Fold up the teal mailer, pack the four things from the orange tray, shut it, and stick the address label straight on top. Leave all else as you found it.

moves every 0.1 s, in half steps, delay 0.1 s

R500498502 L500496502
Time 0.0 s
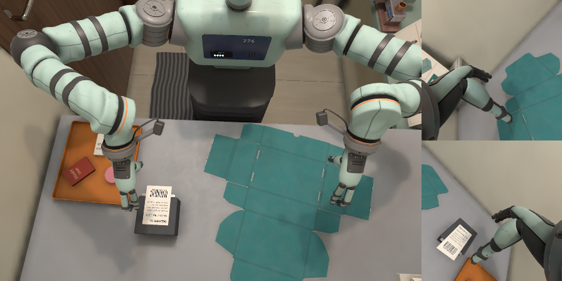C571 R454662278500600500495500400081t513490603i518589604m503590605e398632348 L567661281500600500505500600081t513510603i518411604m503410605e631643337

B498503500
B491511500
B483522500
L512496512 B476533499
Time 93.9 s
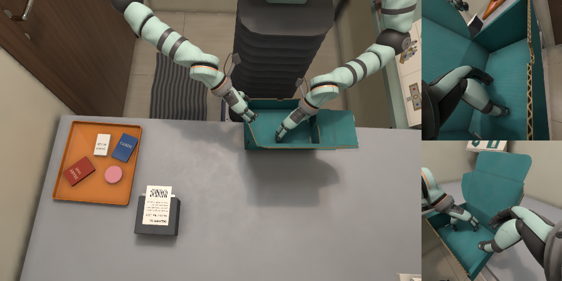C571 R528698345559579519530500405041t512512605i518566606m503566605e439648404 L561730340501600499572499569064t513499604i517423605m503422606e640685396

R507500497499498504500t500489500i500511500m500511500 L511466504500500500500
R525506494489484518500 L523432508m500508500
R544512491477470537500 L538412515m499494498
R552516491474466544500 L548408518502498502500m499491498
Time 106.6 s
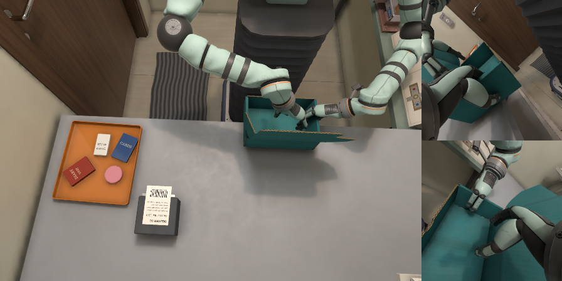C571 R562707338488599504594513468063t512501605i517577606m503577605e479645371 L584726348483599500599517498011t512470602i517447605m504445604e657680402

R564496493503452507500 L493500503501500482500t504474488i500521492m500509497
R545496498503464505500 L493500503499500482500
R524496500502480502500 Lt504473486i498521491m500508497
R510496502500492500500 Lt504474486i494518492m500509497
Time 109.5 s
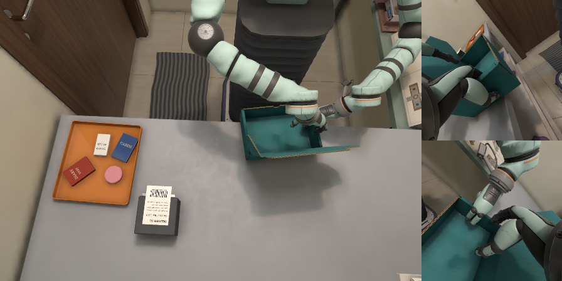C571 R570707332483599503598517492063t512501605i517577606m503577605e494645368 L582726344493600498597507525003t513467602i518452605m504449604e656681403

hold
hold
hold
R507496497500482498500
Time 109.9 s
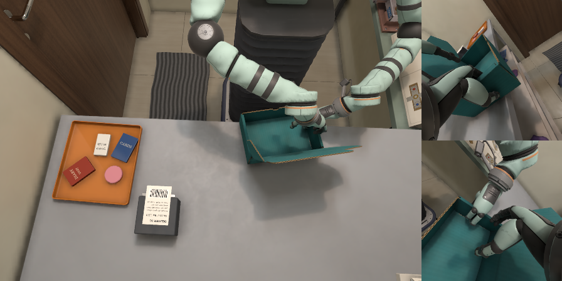C571 R570707332483599503598517492063t512501605i517577606m503577605e494645368 L581726344493600498596508528003t513466602i518452605m504449604e656681403

R515496494498466498500
R513506498498474498500
R504514501498488498500
R498514502
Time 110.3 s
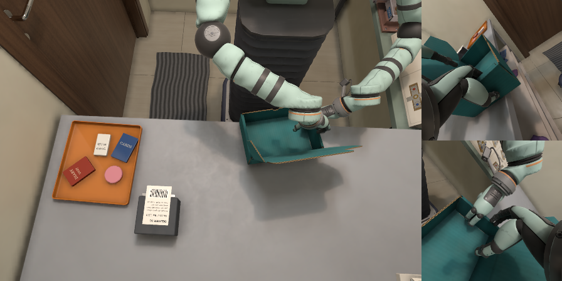C571 R572708330484599500598516509063t512501605i517577606m503577605e499647368 L582726344493600498596508528003t513466602i518452605m504449604e656681403

R496510501
R496508501i500501500
R496512501500500502500
R494514501i500501499
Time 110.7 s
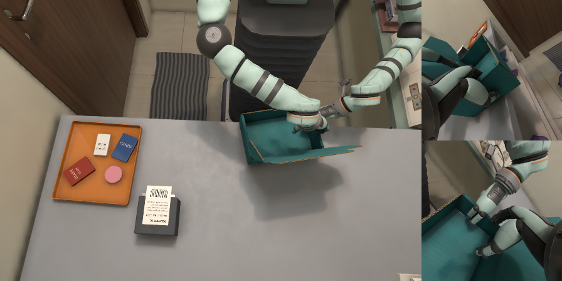C571 R572710330486599499598514510063t512501605i517577606m503577605e499649368 L581726344493600498596507528003t513466602i518452605m504449604e656681403

R494518501
R494520501
R492522501i500502501
Ri500501501
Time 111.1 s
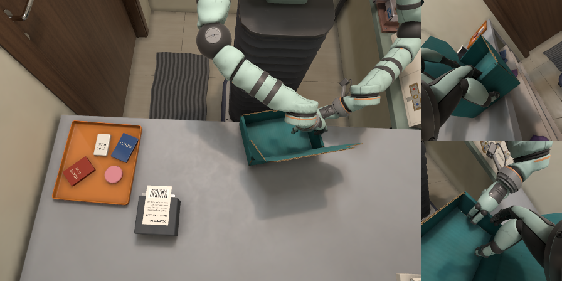C571 R571712330486599499598514510063t512501605i518577605m503576605e499650369 L581726344493600498596507528003t514466602i518451605m504449604e656681403

Rm500502501 L500500502
Ri500499500
R498508502
R498506502 Lt507472483i498523488
R502494502m499502501
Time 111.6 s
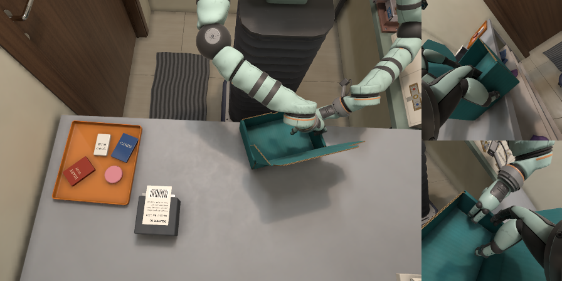C571 R571712330486599499599514510063t512501605i517577605m504577605e499650369 L581726344493600498596507528003t514466602i518451605m504449604e656681403

R504482503
R506470503
R502466502
R500476502m500499499
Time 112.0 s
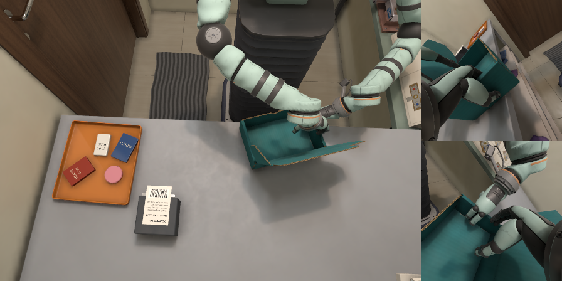C571 R572707330484599499598516510064t512501605i517577605m503579606e499647368 L582726344493600498596508528003t514466602i519451605m504449604e656681403

hold
hold
hold
R508506501500488500500
R514514498500478500500
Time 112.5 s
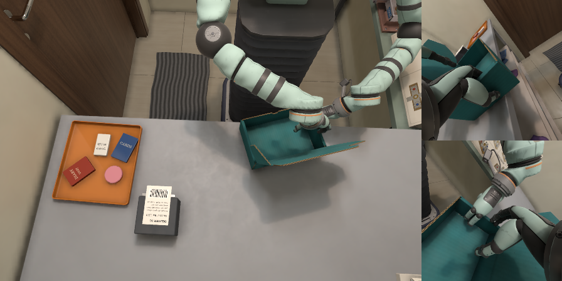C571 R573707330484599499598516511064t512501605i517577605m503578605e500647368 L582726344493600498596508528003t514466602i519451605m504450604e656681403

R508514499500484500500
R500512500
R496510501
R492512501m500501501
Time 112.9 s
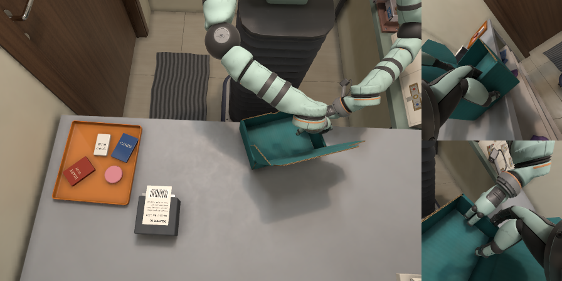C571 R575709330485599498597515521063t512501605i517577605m503577604e504648368 L582726344493600498596508528003t514466602i519451605m504449604e656681403

R492516501
R492520501
R492522501
R490524500m500502503
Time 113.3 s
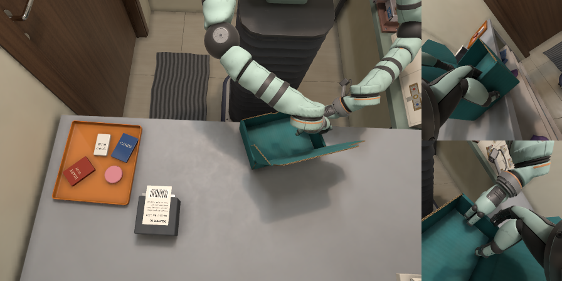C571 R575710330487599497597513521063t512501605i517578605m503576603e504650369 L581726344493600498596508528003t514466602i519451605m504449604e656681403

Ri501499500
Rm500503504
R490522500
Rm500504504 Lt506473484m500511494
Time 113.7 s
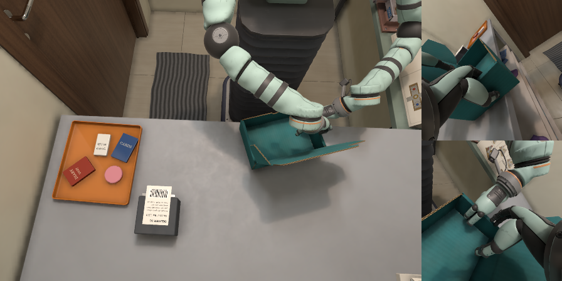C571 R575710330488599497597512521063t512501605i518578605m504576603e504650369 L582726344493600498596508528003t514466602i519451605m504449604e656681403

Rm500504505
hold
Rm500505505
Ri500498500m500505504
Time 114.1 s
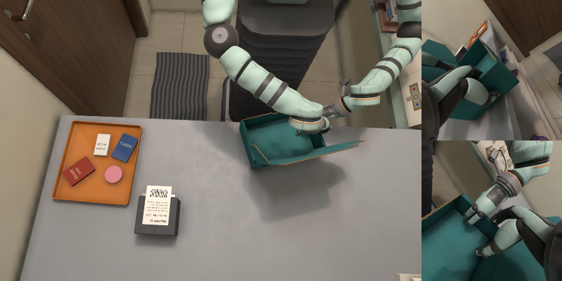C571 R574710330489599497597512521063t512501605i518578605m504576605e503650369 L582726344493600498596507528003t514466602i519451605m504449604e656681403

Rm500506504
Ri499500500m500506503 Lt506474485
Lt506480491i498519491m499508496
Rm500506503 Lt505487495i498514494m499506497
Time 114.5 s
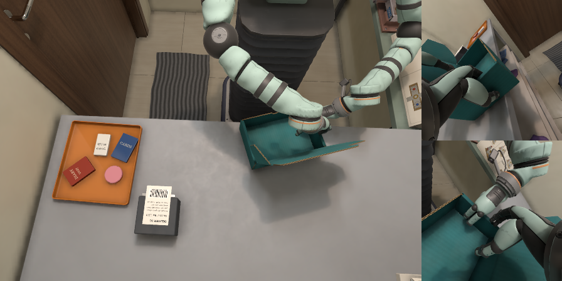C571 R574710329489599497597511520063t512501605i518577605m504577605e503650369 L582726344493600498596507528003t514466602i519451605m504449604e656681403

Rm500507503 L500500500t505493498i499510496m500503498
Lt504496499i501508497m500502499
Lt503498500i500506498m500501499
Rm499507502 Lt501499500i500505499m500500499
Lt500499500i500504499
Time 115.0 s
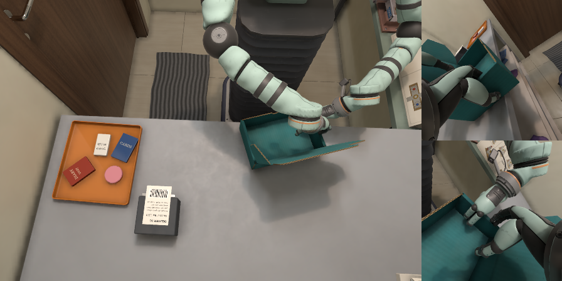C571 R574710330489599497597511520064t512501605i517578605m504577605e503650369 L581726344493600498596507528006t515469603i518450605m503449604e656681403

Lt500499500m500499500
Li500503499
Lt499499500
Lt499500500
R496514501 Li500501500
R500500502i501499501 Lt501500500i500499500
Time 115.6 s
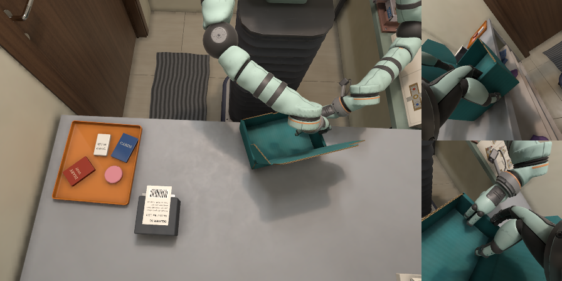C571 R574710330488599497597512520064t512501605i517578605m503579605e503650369 L581726344493600498596507528008t514470604i518450605m503448604e656682403

R496482501499506508500i501500500m500505502 Lt501501500m500499500
R488464500499514504500 Lt500502500i500498500m500498500
R471464501498526498500m500498499 Lt500503500i500498500m500497500
R453484500499538494500m500495498e429490502 Lt500504500i500496500m500495500
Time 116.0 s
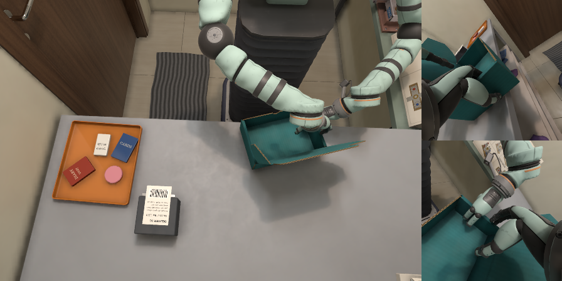C571 R571705329487599498599513509066t512501605i518578605m503582607e496647368 L582727343493600498596508528012t514471604i518448606m503446604e656682403

R443498498499546492500 L496478501501502492500t499511501i500490500m500490501
R442502496500548490500 L495456495505506485500t499514501i500488500m500488501
R444506496500546490500 L497440493505506483500m500492501
R446508495497546491500 L499430494504502487500m500498500
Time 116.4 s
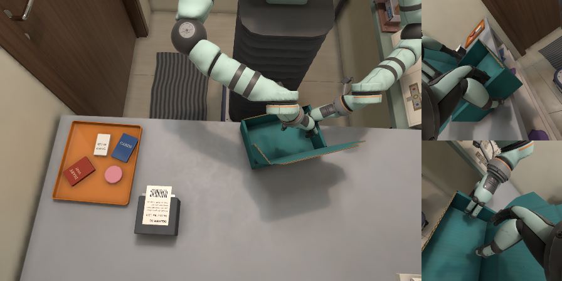C571 R559705328494600501596506474064t512501605i518578605m503578605e479646371 L582719343502600500597498525036t513484605i518436606m503434605e657677396

R450522495499544492500 L509432493509492497500
R458540499499538492500 L520440491515476509500e518478491
R473560502499524496500 L532454491519462518500e524490512
R489574502 L542470491524452524500e531498530
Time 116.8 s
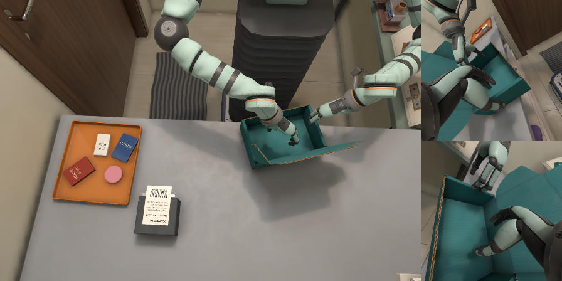C571 R550714327500600501586501449064t512501605i518578605m503578605e471652377 L585706341497599510591499541039t513486605i518435606m503435605e662671394

R497580504 L546480490525448529500e532502540
R499576504500500502500 L546482490525446529500i499500500e531502544
R495558505501500504500 L546482492525446529500e529502544
R490536508505500509500 L544482491525446529500e525506545
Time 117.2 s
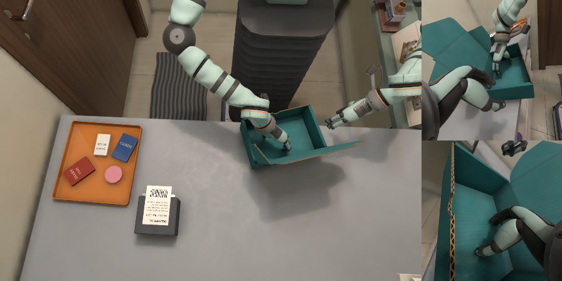C571 R550729327499600502586502448064t512501605i518578605m503578605e475659379 L594702339472593522571505571039t513486605i518435606m503435605e667671401

R488526508i499500500m500500501 L541484489523446530500
L538488482521446532500
R491526505505500507500i500496501m501497502 L535492476517444531500
Rm501496503 L529492471513442531500
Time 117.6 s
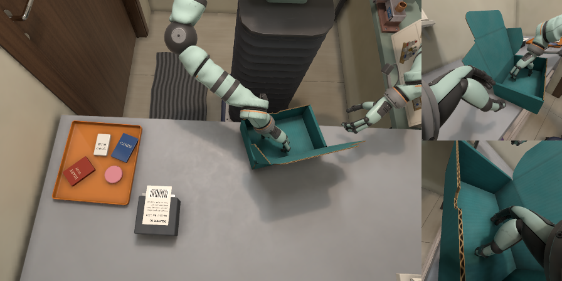C571 R550730328499600501586501448067t512501605i518581605m503581603e476660379 L602698336442579519534503594039t513487605i517435606m503435605e672673411

Ri500495501 L524494468507442530500
Ri500494501m501495503 L521496463505442529500e466544543
Rm501495503 L519496463503442529500e447554539
Ri500494501m501495503 L517496462503442529500e431560537
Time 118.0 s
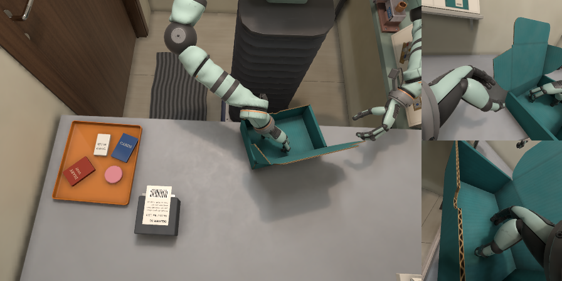C571 R550730328499600500585501448066t512501605i518580605m503580604e476660379 L608696327421560488485499599039t513487605i517435606m503435605e666682422

Rm501494503 L512496464503444529500e418558528
Ri499494501 L510496467502448525500
Ri499493501m501494503 L506496475501460516500
L501498484501476508500
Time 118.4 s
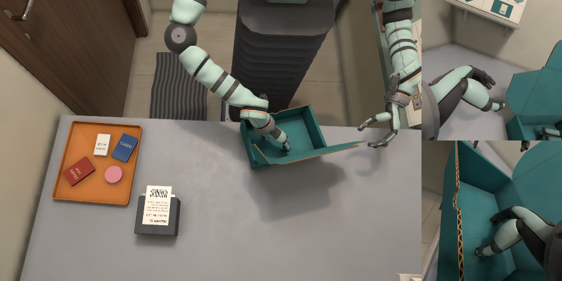C571 R550730328499600500585501448065t512501605i518579605m503579604e476660379 L611695319421545459451491586039t513487605i517435606m503435605e649693427

Ri499493501m501494504 L497498491501490504500
Rm501493504
Ri499493501
hold
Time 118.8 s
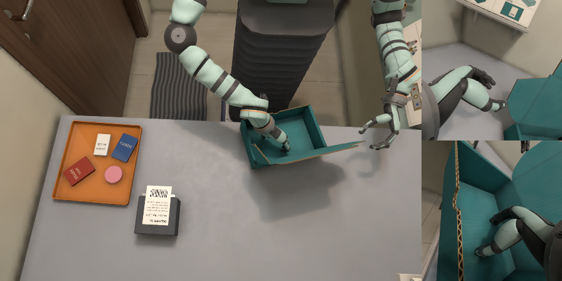C571 R550730327499600500585501448063t512501605i517576606m503579605e476660379 L612695318422543456447489584039t513487605i517435606m503435605e646694427

hold
Ri500496500m501493503 Le529490497
Le566470491
Ri500497500 Le584458486
Ri500499500 Le580450481
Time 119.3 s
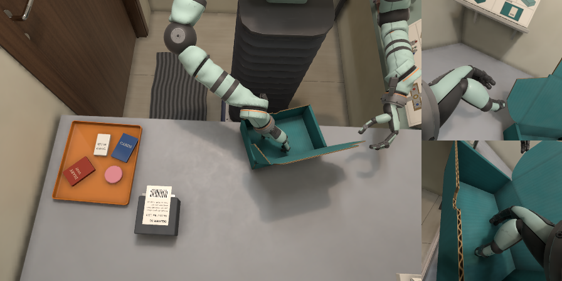C571 R550729327499600500585500448063t512501605i517575606m504579605e475660379 L611695318422544456447490584039t513487605i517435606m503435605e653691426

Ri500500499m500492502 Le573448476
Le563444474
Ri500501499 Le555444473
Ri500502500 L483498495500498500500e525470474
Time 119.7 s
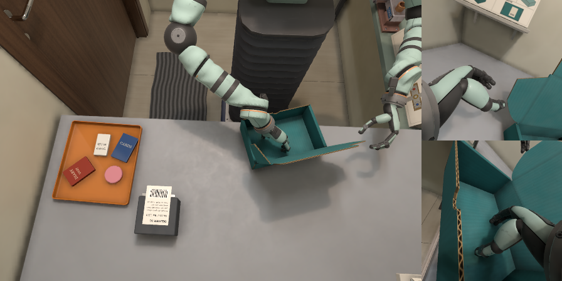C571 R550730327499600500585501448063t512501605i517574605m504579605e476660379 L611695318422544456447490584039t513487605i517435606m503435605e671677420

Ri500503501m500491503 L459498491500494498500e481512480
L445496490500490498500
Ri501503500 L441496490500488498500
L450496495501476496500
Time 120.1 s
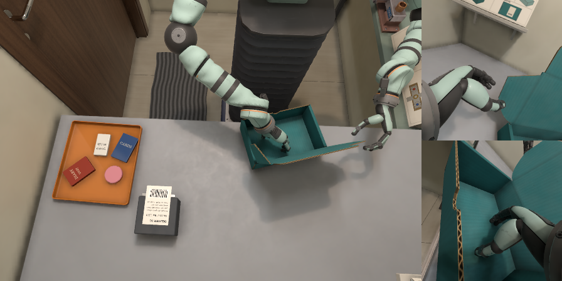C571 R550730328499600500586501448064t512501605i517576606m503579605e475660379 L603695317425544451442490581039t513487605i517435606m503435605e662683417

L467494504503458496500e391566518
L476494508503446494500e374562523
L478496508501444492500e371546516
Ri500499500m501490502 L476494510501446494500e379530508
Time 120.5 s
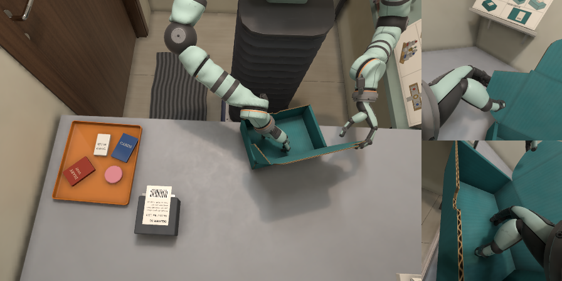C571 R550730327499600500586501448065t512501605i518578605m503579605e475660379 L597694318445547431419492558039t513487605i517435606m503435605e637695421

L473494514501448494500e386516505
L469492517501456494500
R491526507 L466490521501466496500i501501500e416500504
Ri499500500 L461490524500480498500e453498500
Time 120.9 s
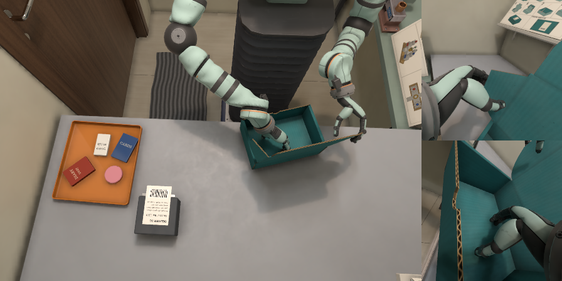C571 R550730327499600500586501448064t512501605i518577605m504578605e476660379 L593693321474549417404495526041t513487605i517432605m503435605e616698422

L455488525500498498500i501504500
L452490520500514500500i500505499
Rm500490503 L451494512502528502500i500504499m501500500
L455498500501542504500i500504500m501502500
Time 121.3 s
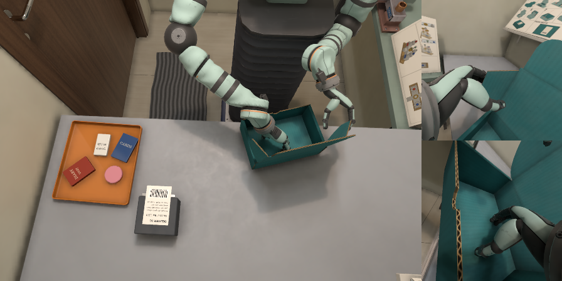C571 R550730327499600500586501448064t512501605i518578605m504578605e476660379 L584690326473549417404495528041t513487605i518433605m503433605e614698423

L460502485499552506500
Rm501489503 L466504474499556506500i500505500e586490462
L473508467499556506500e596480450
L484506473499542504500i500504500e574478460
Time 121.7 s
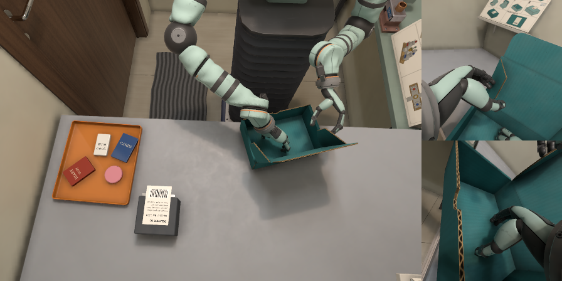C571 R550730328499600500585501448064t512501605i517578605m503579605e476660379 L575691324442547433422492562039t513487605i518435605m504435605e631696416

Rm501488503 Le536488482
L502494513502514502500
Rm500489502 L509488542499526504500i500499500
L515490553501540496500
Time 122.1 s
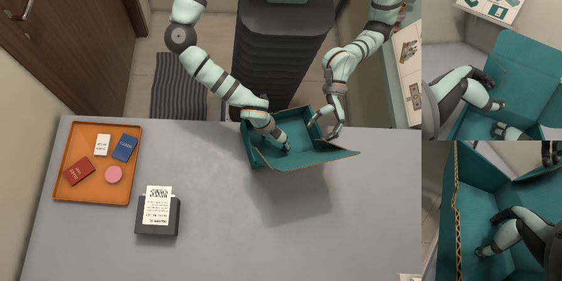C571 R550730327499600500585501448064t512501605i517578605m504578605e476660379 L574691325429545445435490576038t513487605i518438605m504435605e642693416

L518500548501552482500i500498500e618442484
L517512533501558470500e619418456
L513520520503558462500i500498500e602404438
L510522514501558458500m499499500
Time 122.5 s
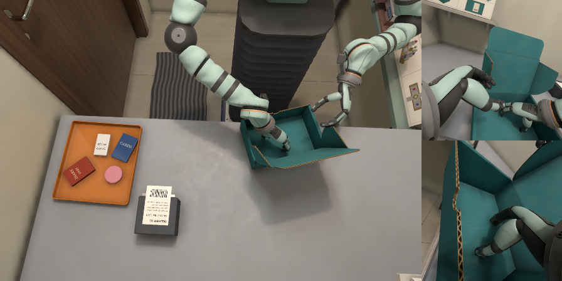C571 R550730327499600500585501448064t512501605i517578605m503578605e476660379 L577692336422557475468498595039t513487605i518436605m504435605e665678409

L508522512499560457500
L508520510495560459500
L507518507489562459500
L501516506484564465500
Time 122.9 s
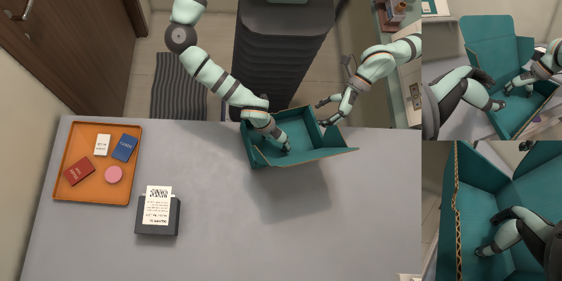C571 R550730327499600500586501448064t512501605i517578605m503578605e476660379 L580698340439580504512505599039t513487605i518435605m503434605e675657395

L497514504479566468500
L495512503477566468500m501500500
L495512505475566469500
L495512507475566469500
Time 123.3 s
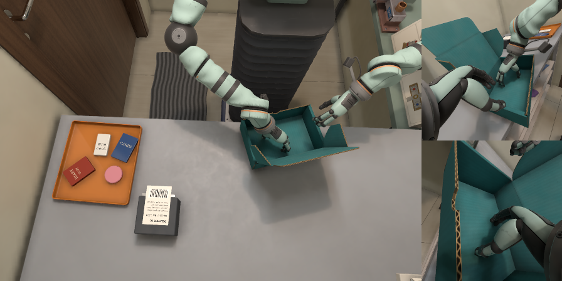C571 R550730327499600500586501448064t512501605i517578605m503578605e476660379 L581702342462592513554511583040t513487605i518435605m503434605e674645386

L496512510477566470500
L496512510479564470500
L495510507478558472500
L495508505483544479500
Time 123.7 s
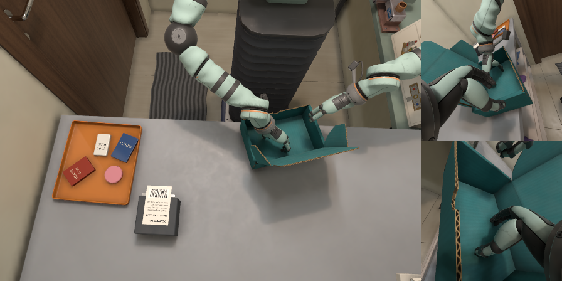C571 R550730327499600500586501448064t512501605i517578605m504578605e476660379 L582706344492600505591505540040t513487605i518435605m504434605e666631374

L497504506492526488500
L498500502497512495500
Rm500490503
hold
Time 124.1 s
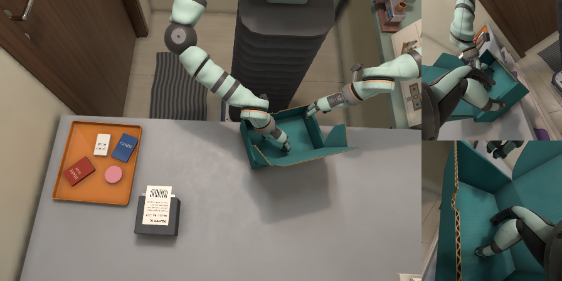C571 R550730327499600500586501448064t512501605i517578605m504578605e476660379 L582707344500600500597500524040t513487605i518435605m504434605e664630373

hold
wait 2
L498500502
hold
hold
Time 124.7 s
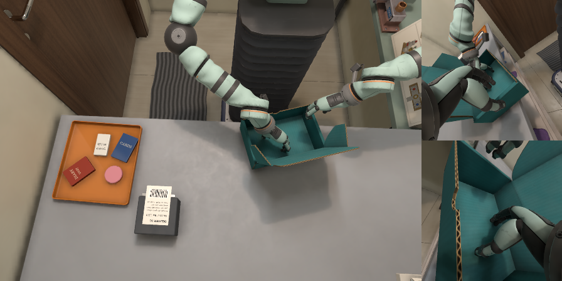C571 R550730327499600500586501448064t512501605i517578605m503578605e476660379 L582707345500600500597500524040t513487605i518435605m504434605e664630373

Rm501490503 L496502499t500499500
L496522499t500495500i500505500m500505500
L494544501
L496548501t500498499i500501500m500501500
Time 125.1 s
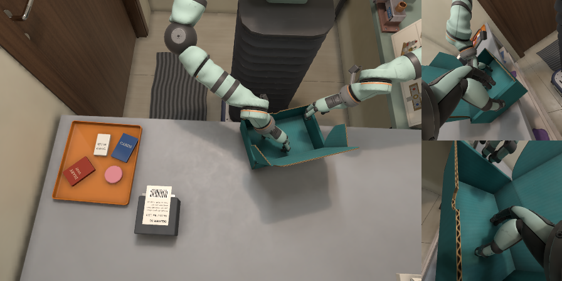C571 R550730327499600500586501448064t512501605i517578605m504578605e476660379 L581711345500600500597500524035t513484605i518437605m504437605e664632373

Rm500490503 L498538500t500491498i500504499m500502499
L498524498t499499500i500501500m500501500
L498512500
hold
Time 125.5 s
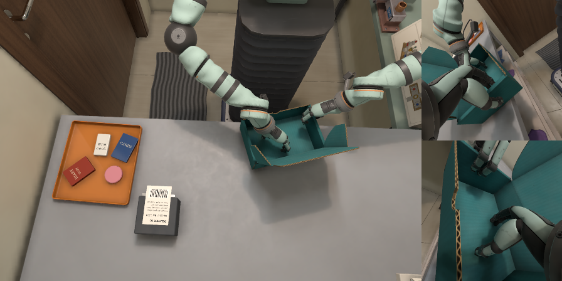C571 R550730327499600500586501448064t512501605i517578605m504578605e476660379 L581718345500600500597500524028t513480604i518440605m504439605e662638373

Lt500502500
L498498498500498498500
hold
L496498497500500500500
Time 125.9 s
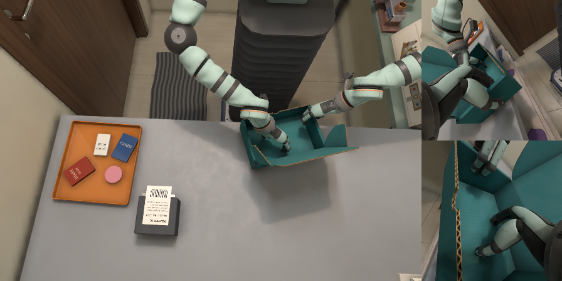C571 R550730327499600500586501448064t512501605i517578605m504578605e476660379 L581718345501600500597499525030t513482604i518440605m504439605e662638373

hold
hold
hold
Re514528513
Re519552530
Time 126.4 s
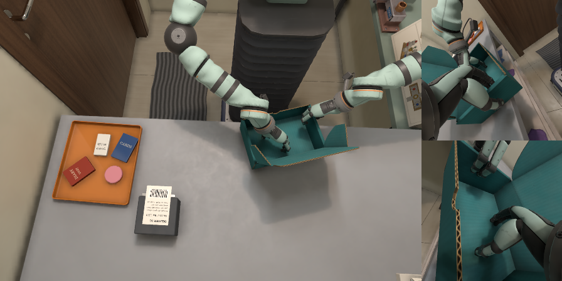C571 R550730327499600500586501448064t512501605i517578605m504578605e476660379 L581718345500600500597500524030t513482604i518440605m504439605e662638373

Rm500490502e524560537
Re530558538
Re536556537
Re542552538
